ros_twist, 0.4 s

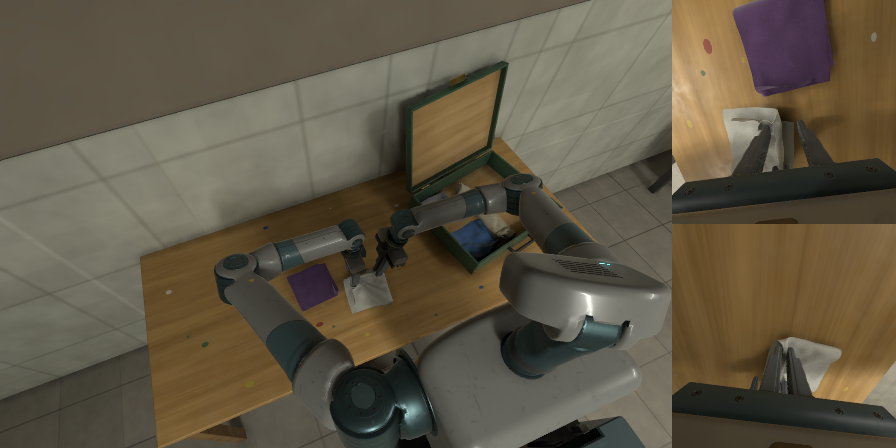R 494 -2 35, -3 27 -96, -100 1 3, 10. L 512 87 35, -4 -1 -100, 100 -1 -4, 50. Base. Camera 34 281 1168, 52 -16 -84, -35 -94 -4

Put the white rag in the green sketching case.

right_twist: {linear: {x: 0.000, y: 0.000, z: 0.000}, angular: {x: 0.00, y: 0.00, z: 0.00}}
right_gripper: {position: 0.008}
left_twist: {linear: {x: 0.010, y: 0.000, z: 0.010}, angular: {x: 0.01, y: 0.03, z: 0.00}}
left_gripper: {position: 0.050}
cmd_vel: {linear: {x: 0.000, y: 0.000}, angular: {z: 0.000}}
